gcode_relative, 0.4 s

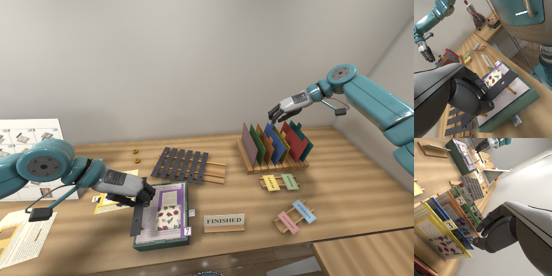R 597 -354 192, 34 8 -94, -1 100 8, 12, tips 15 33 124, 21 60 125, 5 61 125. L 352 159 133, 0 -2 -100, 1 100 -2, 20, tips 15 -29 124, 21 -65 125, 5 -64 125. Base. Head -7 44. Camera 156 -10 551, 72 -9 -69, -13 -99 0

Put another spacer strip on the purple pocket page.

T1 G91 G1 X0.0 Y0.0 Z0.0 A0.0 B0.0 C0.0 S12.5
T2 G91 G1 X-0.1 Y-0.1 Z-7.3 A-0.6 B-0.5 C-4.1 S5.5
